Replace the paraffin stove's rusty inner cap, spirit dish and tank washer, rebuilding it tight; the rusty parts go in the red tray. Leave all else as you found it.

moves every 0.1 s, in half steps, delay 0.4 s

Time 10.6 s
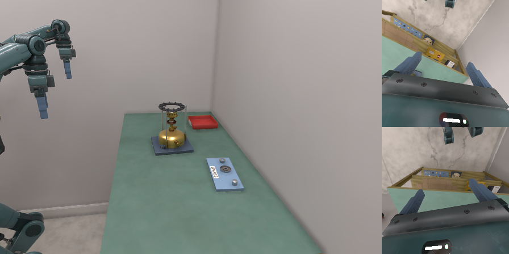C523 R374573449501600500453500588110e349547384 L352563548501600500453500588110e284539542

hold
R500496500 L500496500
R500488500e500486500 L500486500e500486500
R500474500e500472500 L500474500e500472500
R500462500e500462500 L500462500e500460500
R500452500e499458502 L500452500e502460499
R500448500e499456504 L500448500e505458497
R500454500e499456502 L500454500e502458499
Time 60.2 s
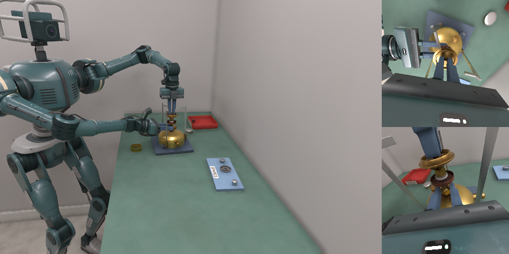C523 R478621540589520542542501409022e384592460 L478604540500600500594500533008e436540602

L500502500500620500500
L500500500500622500500
L499500502500622500500
L499500502500622500500e501508502
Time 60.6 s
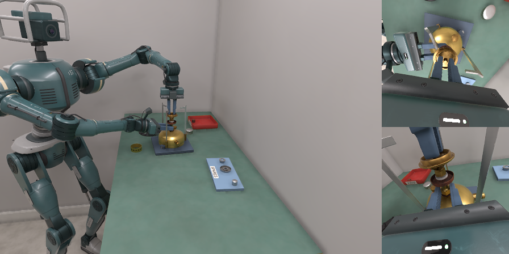C523 R478621540589520542542501409022e384592460 L478604540500600500599500511018e436541602

L500500500500622500500
L501500498500622500500
L502500501500622500500
L500500500498624499500e501506504
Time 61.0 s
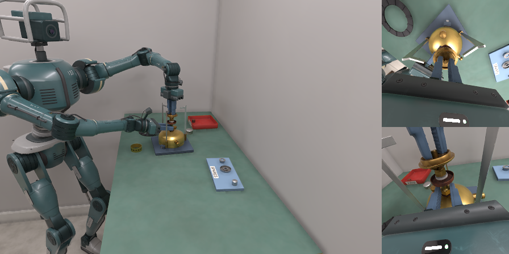C523 R478621540589520542542501409022e385592460 L478604540500600500571500429014e437543602

L500500500498622499500
L500500500500622500500
L499500502500622500500
L500500500500622500500e501508502
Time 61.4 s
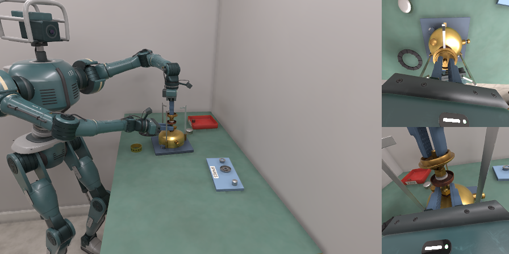C523 R478621540589520542542501409022e385592460 L478604540500600500489500401014e437546603

L500500500500624500500
L500500500500622500500
L500500500500622500500e499504502
L500500500500622500500
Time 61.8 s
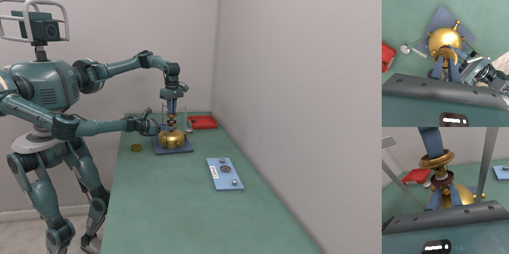C523 R478621540589520542542501409022e385592460 L478604540500600500416500446014e438547603

L500500500500622500500
L500500500500622500500
L500500500500622500500e502504499
L500500500500620500500
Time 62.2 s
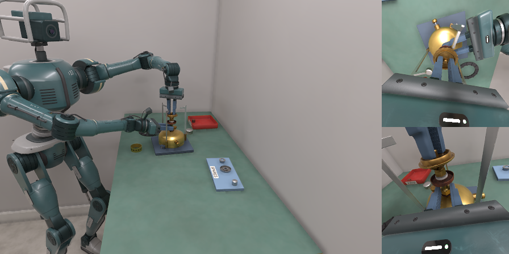C523 R478621540589520542542501409022e384592460 L478604540500600500405500532014e438549604

L500500500500622500500
L500500500500606500486
L500500500500524500500e501498498
L500500500500434500500
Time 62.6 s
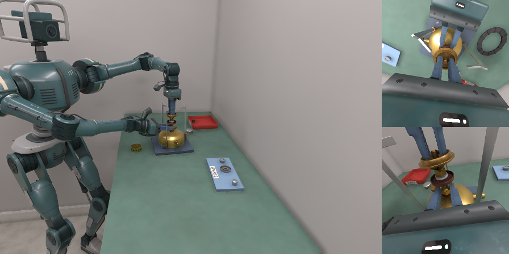C523 R478621540589520542542501409022e385592460 L478604540501600500465500594014e438551604

L500500500500388500500
L500500500500378500500e498492499
L500500500500376500500
L500500500500376500500
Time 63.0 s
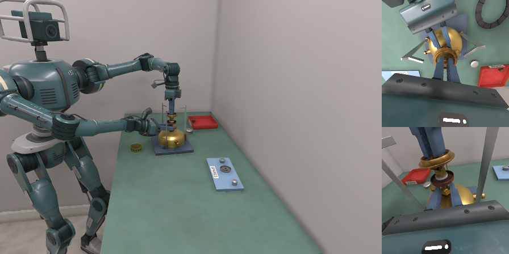C523 R478621540589520542542501409022e384592460 L478604540500600500506500600009e439552604

L500500500500378500500e498492499
L500500500500378500500
L500500500500378500500
L500500500500378500500e499490496
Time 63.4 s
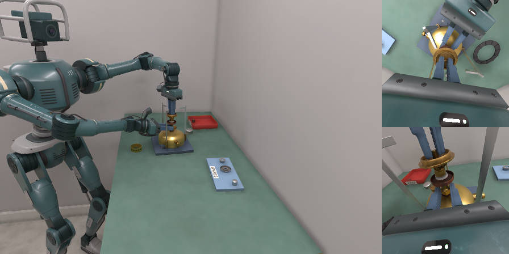C523 R478621540589520542542501409022e384592460 L478604540500600500427500568008e438550604

L500500500500376500500
L500500500500378500500
L500500500500378500500e496486499
L500500500500376500500
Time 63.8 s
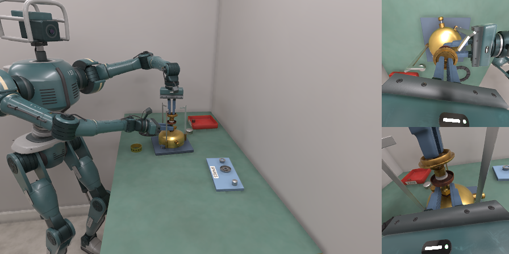C523 R478621540589520542542501409022e385592460 L478604540500600500401500485008e438549604

L500500500500378500500
L500500500500378500500
L500500500500378500500
L500500500500378500500e497486497
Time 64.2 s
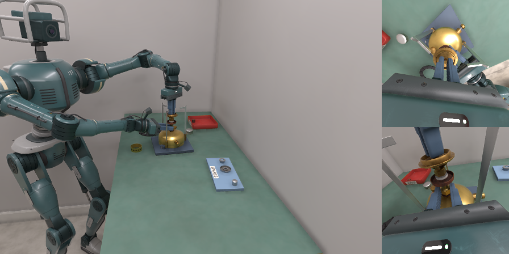C523 R478621540589520542542501409022e385592460 L478604540500600500449500414008e437546603

L500500500500378500500
L500500500500376500500
L500500500500378500500
L500500500500378500500e495482495
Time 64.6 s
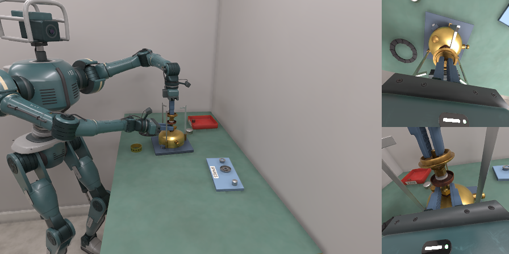C523 R478621540589520542542501409022e385592460 L478604540500600500535500406008e437545603

L500500500500378500500
L500500500500386500500
L500500500500426500500
hold
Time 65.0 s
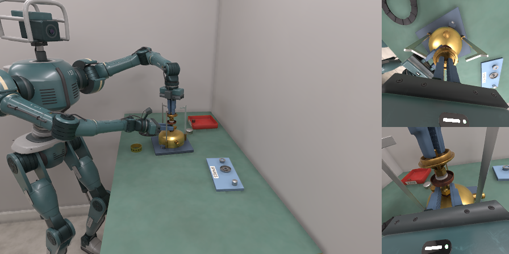C523 R478621540589520542542501409022e385592460 L478604540500600500595500469008e437543602

L500500500500496500500
hold
L500500500500508500510
L500500500500550500506
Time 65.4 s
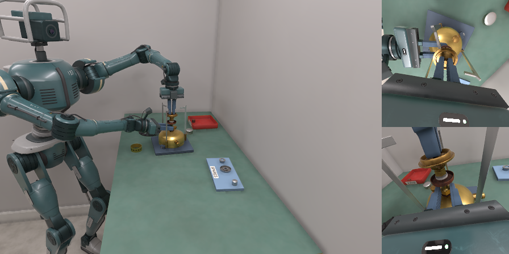C523 R478621540589520542542501409022e385592460 L478604540500600500594500534008e436540602

L500500500500594500500
L500500500500618500500
L499500502500622500500
L499500502500622500500e502506501
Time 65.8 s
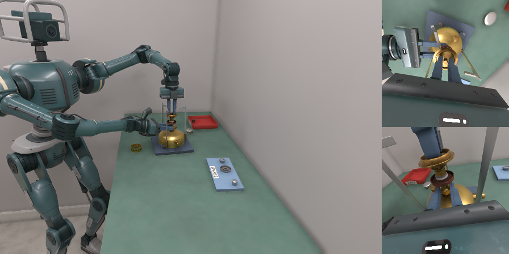C523 R478621540589520542542501409022e385592460 L478604540500600500596500528018e436540602

L500500500500622500500
L501500498500622500500
L500500500500622500500
L500500500500622500500
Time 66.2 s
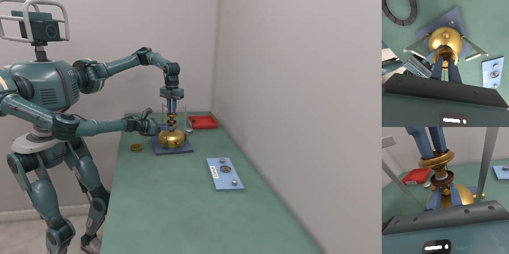C523 R478621540589520542542501409022e385592460 L478604540500600500585500447014e437543603

L500500500500622500500e502506501
L499500502500622500500
L500500500498622499500
L500500500500624500500
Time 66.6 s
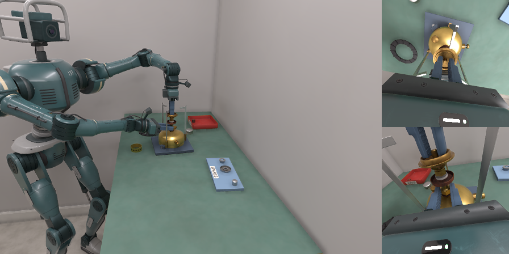C523 R478621540589520542542501409022e385592460 L478604540500600500512500401014e437545603

L500500500500624500500e502506499
L500500500500622500500
L500500500500622500500
L500500500500622500500e502506501
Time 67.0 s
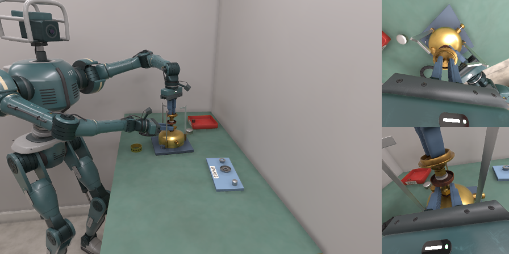C523 R478621540589520542542501409022e385592460 L478604540500600500431500428014e438547603

L500500500500622500500
L500500500500622500500
L500500500500622500500e499502502
L500500500499624502500
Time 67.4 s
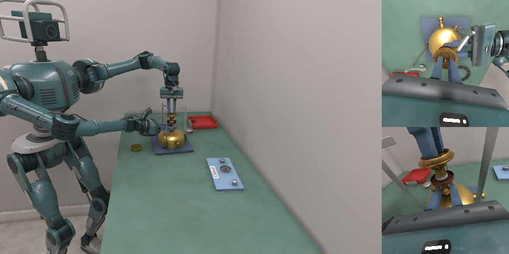C523 R478621540589520542542501409022e385592460 L478604540500600500400500509014e438549604

L500500500500624500500
L500502500500624500500
L500500500500606500486
L500500500500524500500
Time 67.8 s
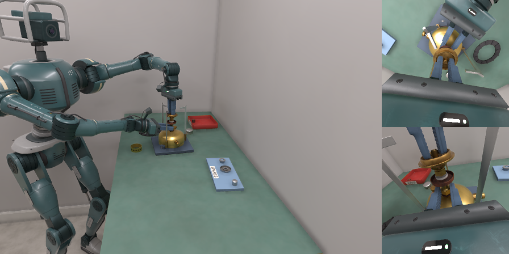C523 R478621540589520542542501409022e384592460 L478604540501600500444500583014e438550604

L499500502500432500500e498490499
L500500500500386500500
L500500500500378500500
L500498500500376500500
